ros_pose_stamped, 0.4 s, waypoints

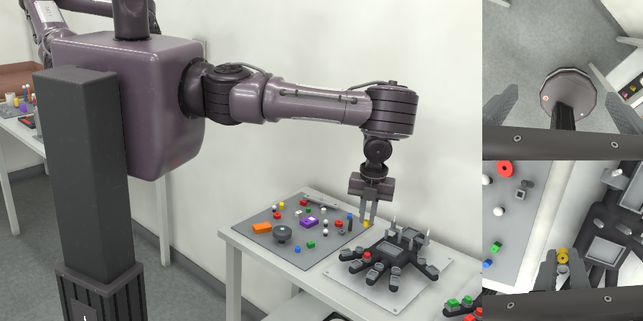R 397 -453 112, 0 0 -100, 17 -98 0, 14. L 424 286 315, 0 0 -100, 39 -92 0, 110. Base. Camera -679 -684 747, 79 45 -41, 50 -87 1
right_pose: {position: {x: 0.3973, y: -0.4530, z: 0.1123}, orientation: {x: -0.996, y: -0.087, z: -0.003, w: 0.002}}
right_gripper: {position: 0.0136}
left_pose: {position: {x: 0.4236, y: 0.2861, z: 0.3149}, orientation: {x: 0.980, y: 0.198, z: -0.001, w: 0.002}}
left_gripper: {position: 0.1100}
base: {forward: 0.0000, left: 0.0000, turn_left: 0.000}

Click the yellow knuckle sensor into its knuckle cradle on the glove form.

right_pose: {position: {x: 0.3827, y: -0.5704, z: 0.1060}, orientation: {x: -0.995, y: -0.095, z: 0.000, w: 0.002}}
right_gripper: {position: 0.0000}
left_pose: {position: {x: 0.4235, y: 0.2858, z: 0.3150}, orientation: {x: 0.980, y: 0.198, z: -0.002, w: 0.002}}
base: {forward: 0.0000, left: 0.0001, turn_left: 0.000}
